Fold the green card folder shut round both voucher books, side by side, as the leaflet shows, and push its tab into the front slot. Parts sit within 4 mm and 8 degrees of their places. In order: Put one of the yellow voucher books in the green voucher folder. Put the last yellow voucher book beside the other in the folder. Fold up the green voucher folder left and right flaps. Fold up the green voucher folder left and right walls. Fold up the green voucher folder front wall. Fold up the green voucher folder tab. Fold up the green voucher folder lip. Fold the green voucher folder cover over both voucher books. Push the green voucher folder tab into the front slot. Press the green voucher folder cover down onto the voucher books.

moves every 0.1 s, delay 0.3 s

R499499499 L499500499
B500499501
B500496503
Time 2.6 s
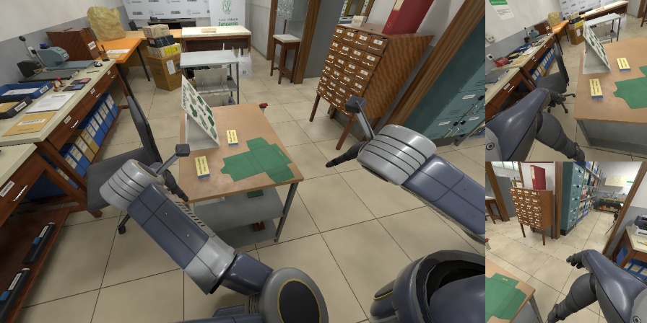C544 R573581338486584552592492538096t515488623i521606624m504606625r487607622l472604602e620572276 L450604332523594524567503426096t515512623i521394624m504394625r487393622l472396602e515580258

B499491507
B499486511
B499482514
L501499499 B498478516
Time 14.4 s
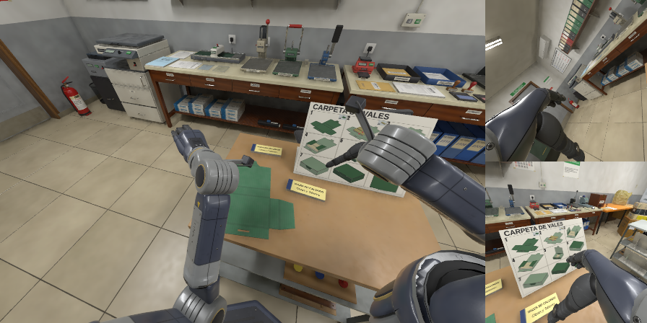C544 R573581338486584552592492538096t515488623i521606624m504606625r487607622l472604602e620573276 L463589352451576543518557420096t515512623i521394624m504394625r487393622l472396602e474624261

L515535496490510513500e473508498
L513536495489509510500e474506498
L512530496492509504500e476503502
L512515500496508495500e478500508
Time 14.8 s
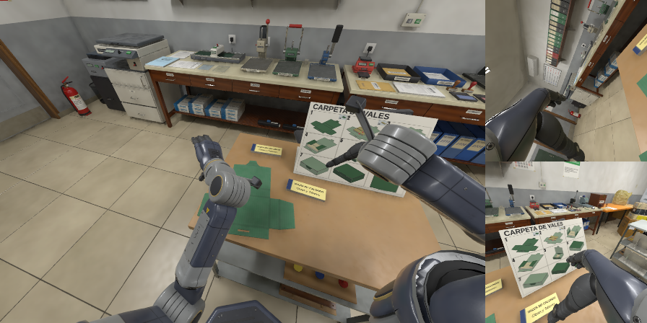C544 R573581338486584552592492538096t515488623i521606624m504606625r487607622l472604602e620573276 L470602353442570541494546412096t515512623i521394624m504394625r487393622l472396602e462628261

L512500504500507487500e479496516
L511489505502507483500e478493519
L509487503502507483500e476492518
L507489501502506484500e474491515
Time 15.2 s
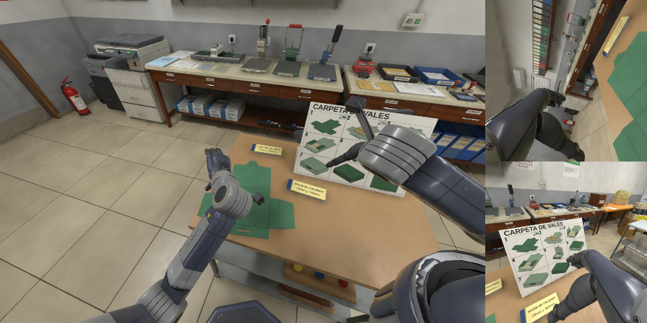C544 R573581338486584552592492538096t515488623i521606624m504606625r487607622l472604602e620572276 L477609353454577544485542410096t515512623i521394624m504394625r487393622l472396602e451628264

L505493498500506486500e473491513
L504497495498506488500e472491510
L503501493497505489500e472491508
L501505491496505490500e473492505
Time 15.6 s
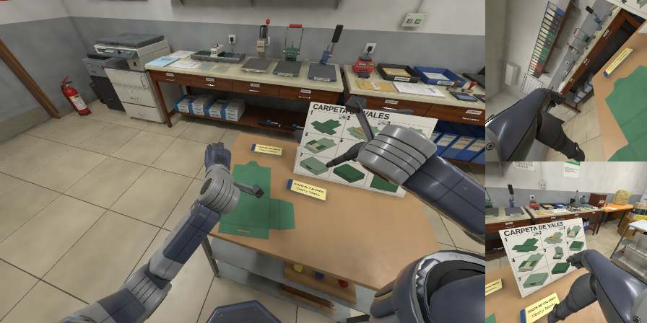C544 R573581338486584552592492538096t515488623i521606624m504606625r487607622l472604602e620573276 L481606354474584548486546412096t515512623i521394624m504394625r487393622l472396602e440624271

L499508489495504492500e474492503
L498509488494503493500e476491501
L497510487493503494500e477491500
L496512487493502495500e479492499
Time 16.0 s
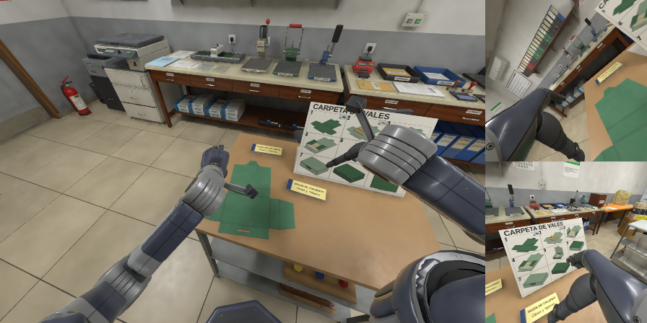C544 R573581338486584552592492538096t515488623i521606624m504606625r487607622l472604602e620573276 L482609350492590544486542410096t515512623i521394624m504394625r487393622l472396602e428621273

L496512487493502496500e481493498
L496512487493501497500e483494497
L495510488494501497500e486494497
L496509490495501497500e488495497
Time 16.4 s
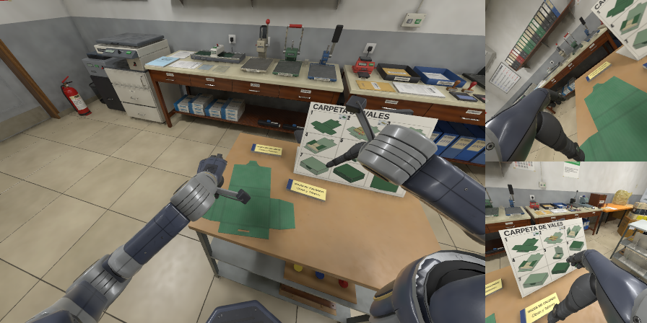C544 R573581338486584552592492538096t515488623i521606624m504606625r487607622l472604602e620573276 L482614345499594535486535407096t515512623i521394624m504394625r487393622l472396602e419617272

L497508491496500498500e491496498
L497505493497500499500e494497499
L497503495498500499500e496497499
L499501497499500500500
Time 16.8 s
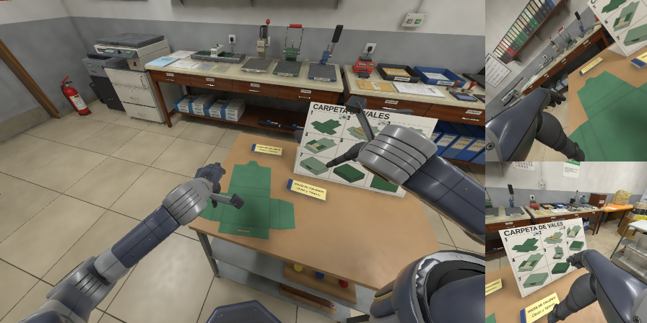C544 R573581338486584552592492538096t515488623i521606624m504606625r487607622l472604602e620573276 L480618340503596528487528405096t515512623i521394624m504394625r487393622l472396602e413615271

L499500499
hold
hold
hold
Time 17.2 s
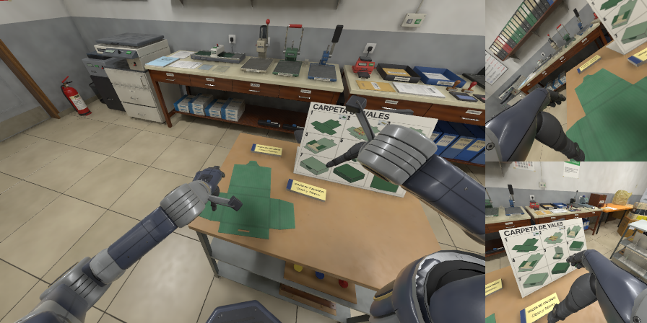C544 R573581338486584552592492538096t515488623i521606624m504606625r487607622l472604602e620573276 L480620339503597526487526404096t515512623i521394624m504394625r487393622l472396602e412615270

hold
hold
L499499498
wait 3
R499500499
R498504502499497500500
R497511507497492499500
R497518512496488498500e499520490
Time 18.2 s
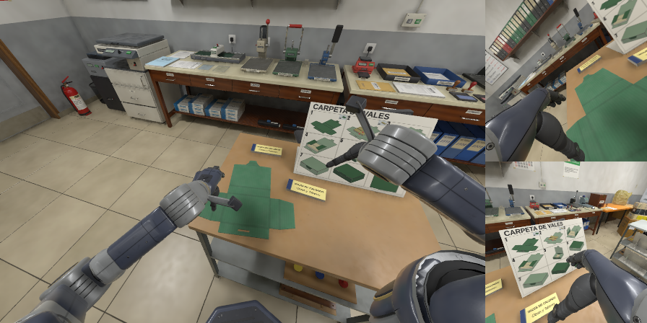C544 R573581338486584552592492538096t515488623i521606624m504606625r487607622l472604602e620573276 L480619339503597526487526404096t515512623i521394624m504394625r487393622l472396602e412615270

R496524515496484497500e496529487
R494529518496481496500e495534484
R493532518498478495500e492535479
R492534518500477494500e490536477
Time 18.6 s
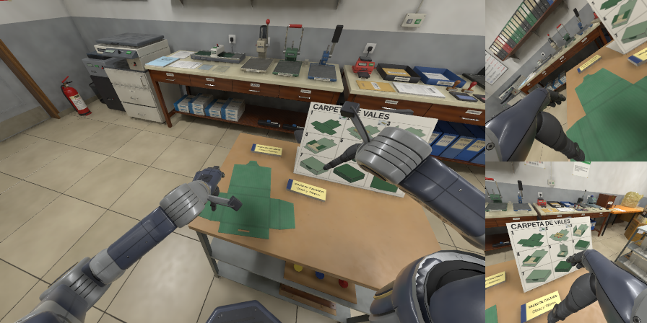C544 R572587343481587545586493551096t515488623i521606624m504606625r487607622l472604602e620581272 L480619339503597526487526404096t515512623i521394624m504394625r487393622l472396602e412615270

R492533516502477492500e487536478
R491530514504479491500e485533480
R491525511505482492500e485528482
R492519508505486493500e487522485
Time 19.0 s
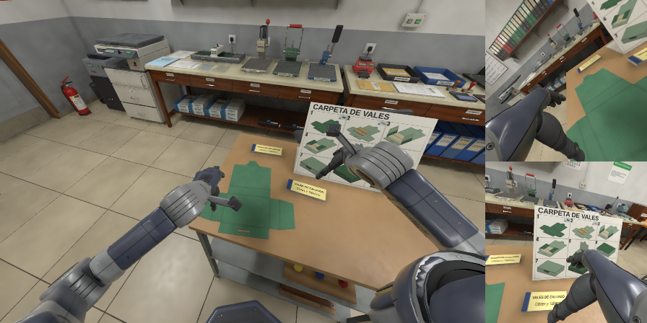C544 R568602351475590535563488577096t515488623i521606624m504606625r487607622l472604602e615596263 L480620339503597526487526404096t515512623i521394624m504394625r487393622l472396602e412615270

R493513505505490494500e490516490
R496507502503495497500e494510494
R498502500501498499500
hold
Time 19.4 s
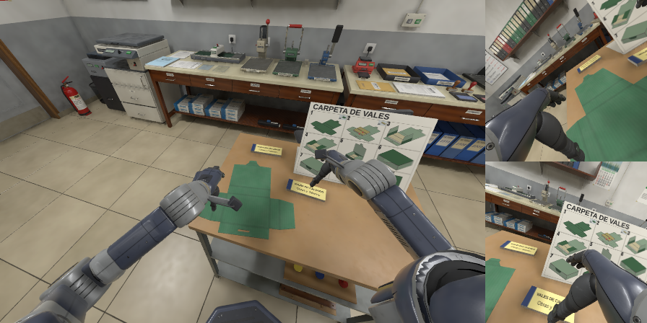C544 R565613356477591535538475589096t515488623i521606624m504606625r487607622l472604602e610606256 L480620339503597526487526404096t515512623i521394624m504394625r487393622l472396602e412615270

hold
hold
hold
hold
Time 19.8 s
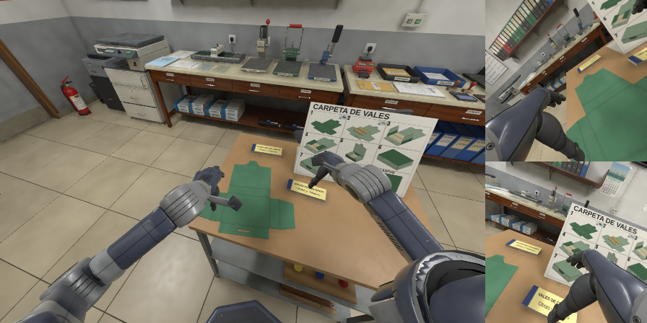C544 R564614356478591535536474590096t515488623i521606624m504606625r487607622l472604602e609606256 L480619339503597526487526404096t515512623i521394624m504394625r487393622l472396602e412615270

R499498498
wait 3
Lt500501499i500498499
Lt500508497i500491496m500495498r500498499
Lt499515492i500484491m500490494r500492495l499495497
Lt501520487i500479485m500482487r500485490l499489492
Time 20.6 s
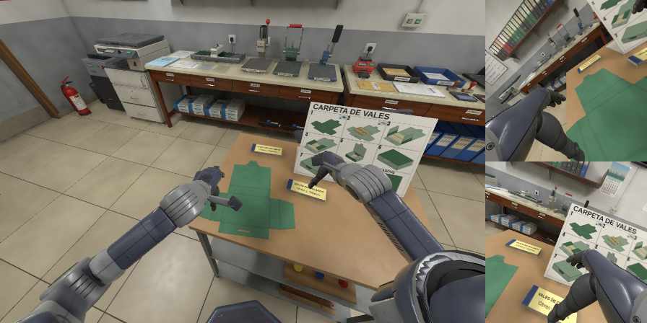C544 R564614356478591535537474590096t515488623i521606624m504606625r487607622l472604602e609606256 L480619339503597526487526404096t515512623i521394624m504394625r487393622l472396602e412615270

Lt501516487i500484488m500482486r500483488l498483485
Lt500510491i500490490l499487488
Lm500493495r500492494
Lt499501498i500498497r500494495l499496495
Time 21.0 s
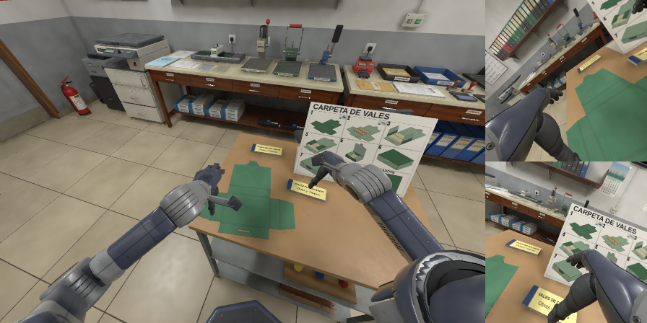C544 R564614356478591535537474590096t515488623i521606624m504606625r487607622l472604602e609606256 L480619339503597526487526404096t516531612i521375612m504376613r487379612l471385594e412615270

Lt500500499l499497496
Rm500498500 Lr500498498
Ri498500500m500481499r500489501l500498501
Ri496500500m500456485r500458494l502476507
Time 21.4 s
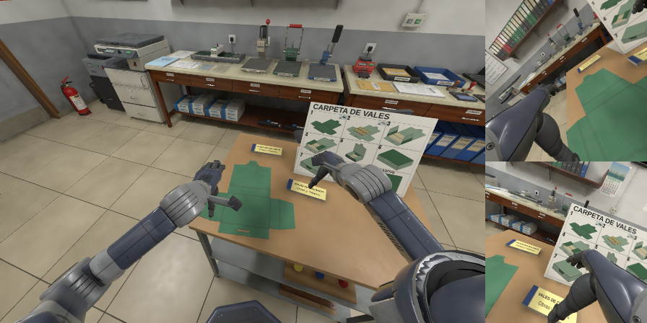C544 R564614356478591535537474590096t515488623i521606624m504606625r487607622l472604602e609606256 L480619339503597526487526404096t515536606i521371607m504369608r487369604l470377586e412615270

Ri495500500m502446462r502437467l506446496
Rm502461457r503451448l507440468
Ri498500500m502484470l505463455
Rl501490466
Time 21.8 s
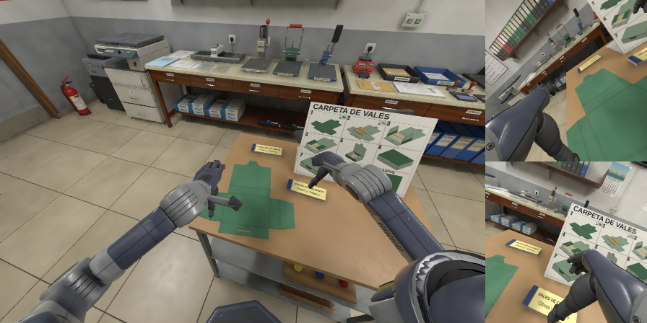C544 R564614356478591535537474590076t515488623i517605624m505552598r489549601l476561605e609606256 L480619339503597526487526404096t515536606i521370607m504369608r487369604l470377586e412615270

Rm500499494l500500486
Rt500501500i500499500m500500496r500501495l500501494 Lt500499501i500501501m500502501r500501501l501500500
R500501499t500509501i500491501m500500497 L500501499499500500500t500495505i500505505m500506505r500505505l501503503
R500504499499500501500i500491501 L500504499497500500500
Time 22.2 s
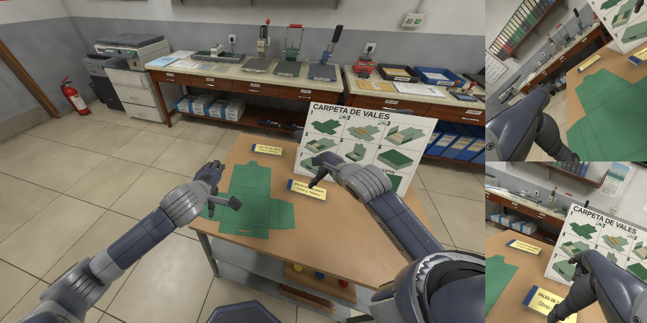C544 R564614356478591535537474590072t515488623i515605624m506544577r490540570l478538563e609606256 L480619339503597526487526404096t515536606i521370607m504369608r487369604l470377586e412615270

R500509500497500502500t500508501i500492501r500500499 L499508499495500500500t500496504i500505504m500504504r500505504
R500514501495500502500t500506500i500495500 L499512500494500501500i500501501m500501500
R500517501494500502500t500506501i500493501m500500499 L500515500492500501500t500497502i500504502m500502501
R501519501493500503500t500515501i500485501m500500497r500500497l500501498 L499517501491500501500t500500501i500501500m500501500
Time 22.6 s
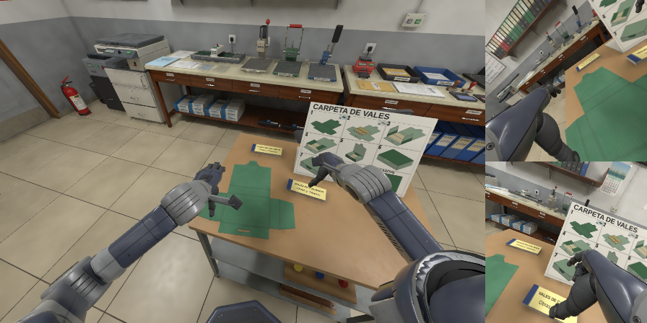C544 R564617356476592532537478590057t515498624i515595625m506544574r490540566l479539560e609607256 L479622339503598520487520403096t515531611i521376612m504375614r487375609l471382592e412615271

R500519500493500503500t500501500i499500500m500499500r499500500l501500500 L499518501491500501500t500498501i500502501m500501501
R500519500493500502500m500500501r500500501e500499504 L499517500491500501500t500493504i500504502m500503501
R500519500494501502500l500500501e500499504 L499517499493500501500t500499500i500499499m500499500
R501519501495501502500i500503500 L499518500495500501500t500502499i500498499m500499500
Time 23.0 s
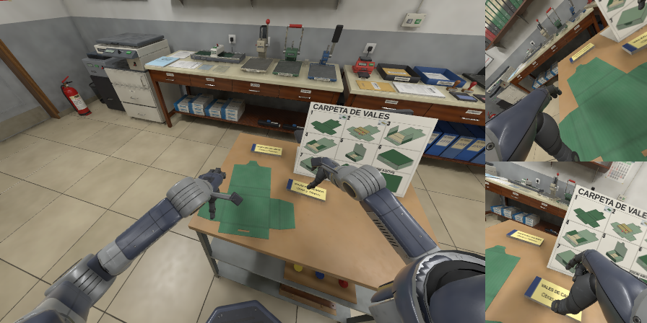C544 R565625356472593524538488592041t515508625i515584626m506544573r490540565l479539559e608608256 L479629339501600508486508401096t515530613i521378613m504377614r487375610l471382592e414614272

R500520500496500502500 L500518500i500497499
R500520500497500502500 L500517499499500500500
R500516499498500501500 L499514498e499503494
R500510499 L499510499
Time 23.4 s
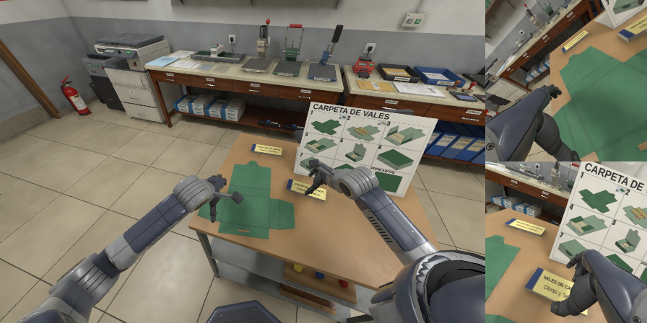C544 R565634357470594516538497592051t515502624i515592626m506544574r490540566l478539560e607608257 L479637339500600500486500401096t515529613i521377612m504376614r487375610l471382592e415616272

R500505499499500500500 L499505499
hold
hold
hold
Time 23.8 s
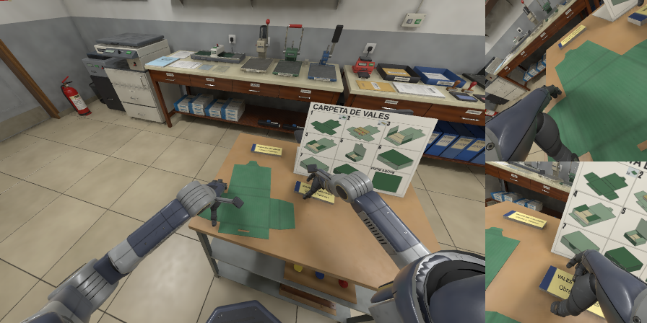C544 R565639357468594513538500592051t515502624i515592626m506544574r490540566l478539560e606610256 L479642339500600499486499401096t515530613i521377613m504376614r487375610l471382592e415617270

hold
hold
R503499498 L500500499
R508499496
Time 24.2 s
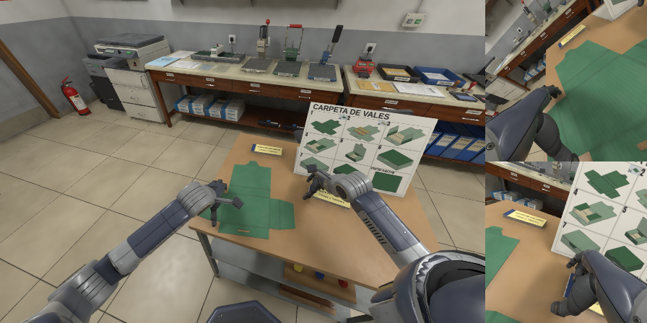C544 R565639357468594513538500592051t515502624i515592626m506544574r490540566l478539560e606610256 L479642339500600499486499401096t515530613i521377613m504376614r487375610l471382592e415617270

R515499493
R520499491500501500500e506495485
R523499489e506494483
R524499489e505495482
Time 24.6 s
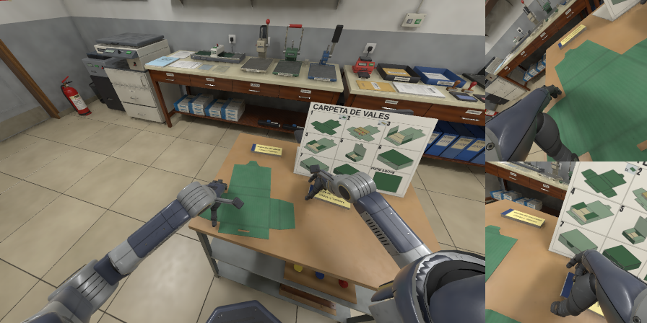C544 R570639355468594513539500592051t515502624i515592626m506544574r490540566l478539560e607610253 L479642339500600499486499401096t515530613i521377613m504376614r487375610l471382592e415617269

R524500490e504495483
R522500490500501500500e503495485 L499499500
R517499492
R511499495
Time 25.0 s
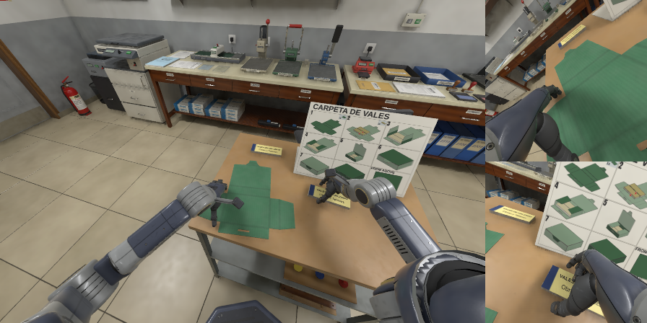C544 R581639351468594514539500592051t515502624i515592626m506544574r490540566l478539560e609607246 L479642339500600499486499401096t515530613i521377613m504376614r487375610l471382592e415617270

R505499497
hold
hold
hold
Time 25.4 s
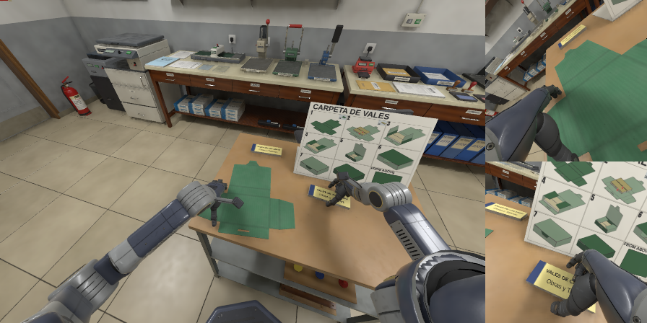C544 R585639349468594514540500592051t515502624i515592626m506544574r490540566l478539560e609606242 L479642339500600499486499401096t515530613i521377613m504376614r487375610l471382592e415617270

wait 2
R499500500
R500501500
R500502499
R499502499
R499502499
R499503499
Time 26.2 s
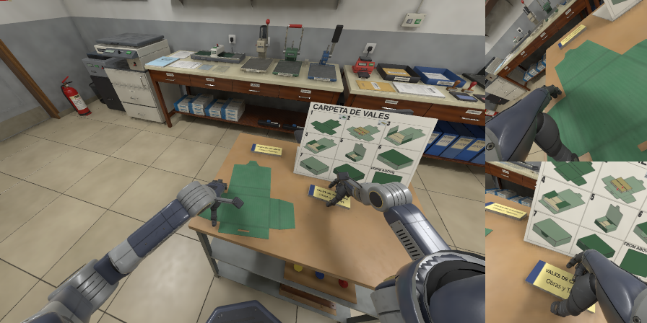C544 R585640349468594514540500592051t515502624i515592626m506544574r490540566l478539560e609606242 L479642339500600499486499401096t515530613i521377613m504376614r487375610l471382592e415617270

R500503499
R499499499
R499499499t499502500
Rt499507500i500495500m500500498r500500498l500500499
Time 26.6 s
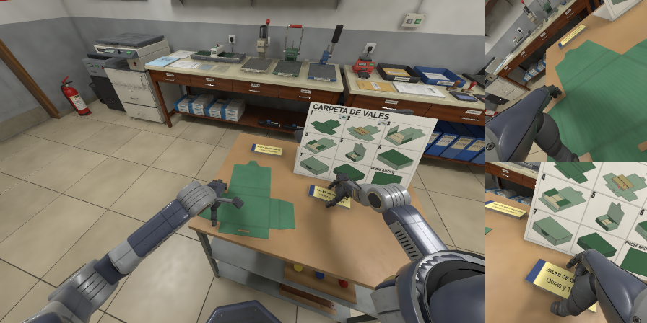C544 R585641349468594514540500592052t516502624i515592626m506544574r490540566l478539560e609607242 L479642339500600499486499401096t515530613i521377613m504376614r487375610l471382592e415617270

Rt500510501i501491501m500500497r500500497l501500497
Ri501491500m500500497
Rt500506500i500494500m500500497r500500497l501501497
Rt500507499i500496499m500500497r500500497
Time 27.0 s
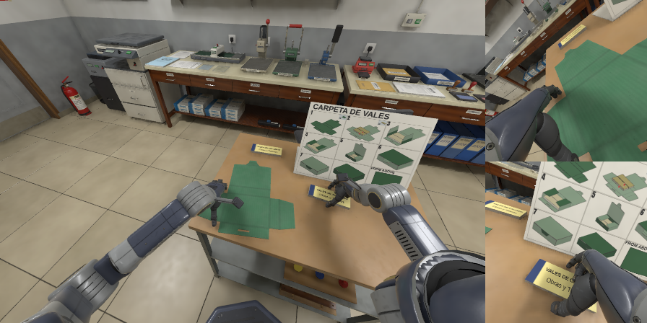C544 R585641349468594514540500592047t515505624i515590626m506544573r490540565l478539559e609607242 L479642339500600499486499401096t515530613i521377613m504376614r487375610l471382592e415617270

Rt500515498i501488499m500500497r500500497l500500498
Rt500522496i501480497m500500497r500500497l500500498 L499502499
Ri501480497m500500497l500500498 L499503499
R500499499t501522496i502478496m500500497r500501497l500501498 L499503500
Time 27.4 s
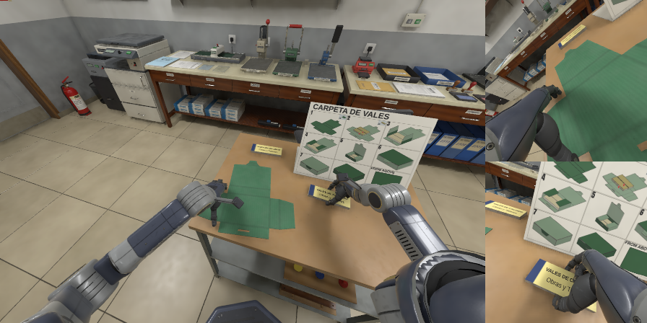C544 R585641349468594514540500592035t516513625i515581626m506544569r490540561l479540555e609607242 L479642339500600499486499401096t515530613i521377613m504376614r487375610l471382592e415617270

Ri502477496m500500497l500501498 L500502500
Rl500501498 L500501499501500500500
Rm500501498r499501499 L500501498
hold
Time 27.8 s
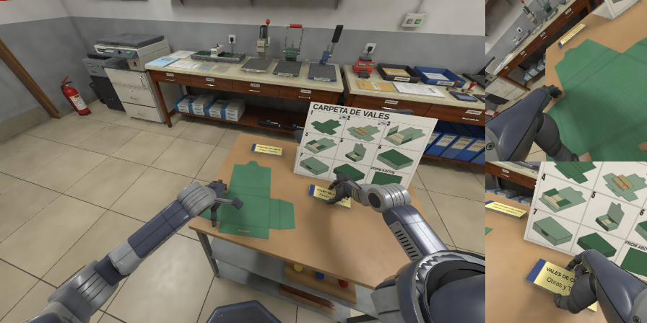C544 R585641349468594514540500592031t516516624i515580625m506544565r490541558l479541552e609607242 L479644339500600499486499401096t515530613i521377613m504376614r487375610l471382592e415617269

hold
Rr500501499l500501499
hold
hold
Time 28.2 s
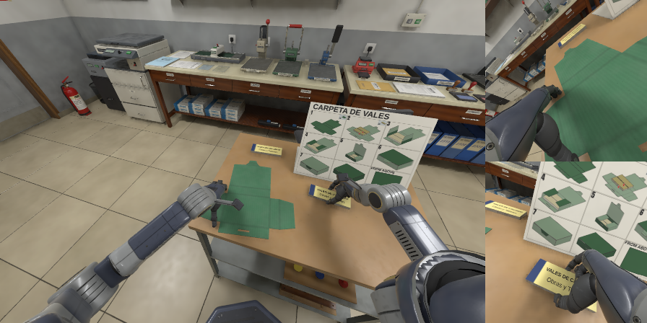C544 R585641349468594514540500592032t516516624i515580625m506545563r490543556l478542551e609607242 L479644339500600500486500401096t515530613i521377613m504376614r487375610l471382592e415618268

Lt500495503i500506504m500506504r500506505l500506506
Lt500488507i500512508m500512508r500512509l500510508
Li500512508m500513509r500512508l500505504
L499502499i500505504m500513508r500506504l500503502
R499499500 Lt500494503i500505503m501510504r500504502
Lt500494503m501511504
Lt500498501i500505502m500509503
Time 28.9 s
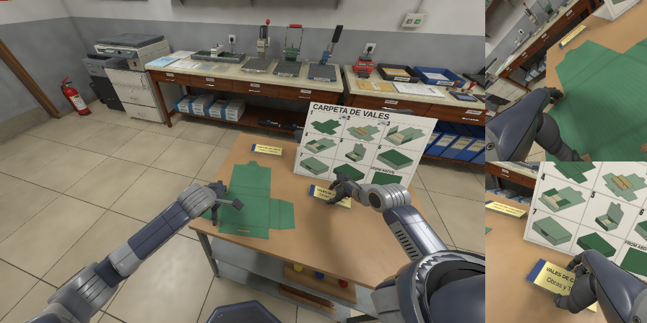C544 R585641349468594514540500592032t516516624i515580625m506545563r490543556l478542551e609607242 L479643340500600502486502401096t515522618i521387620m503380619r487387618l472393600e415618269

Lt500496500i500506502m500510503
Lt500493502i500508504m500512504r500508502l500502502
Ll500504502
hold
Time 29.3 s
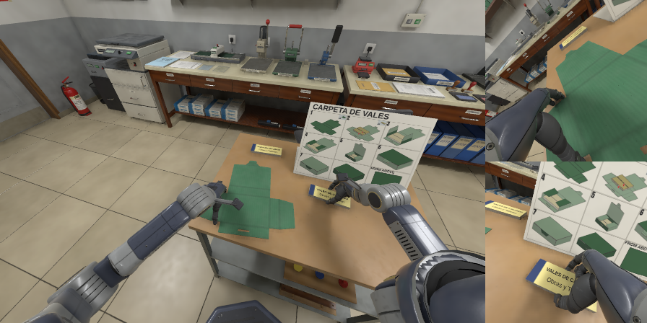C544 R585641349468594514540500592032t516516624i515580625m506545563r490543556l478542551e609607242 L479643340500600502486502401096t515521618i521390622m504382621r487390620l472395602e415618269

hold
hold
hold
R499496499 L500507498
